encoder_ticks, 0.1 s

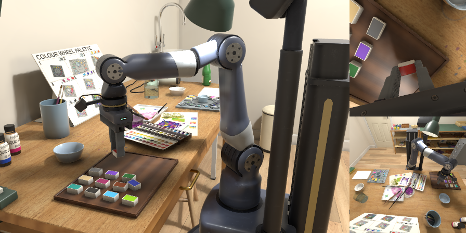R joints -44 19 71 0 91 -9, 363 296 47, 0 -1 -100, 80 -59 0, 29. Torso joints 128. Base. Camera -57 970 402, 33 -89 -32, -94 -35 -1
1543,2259,2855,2045,3082,1943,29,128,0,0,2048

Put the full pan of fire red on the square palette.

1589,2213,2864,2040,3117,1950,20,128,0,0,2048
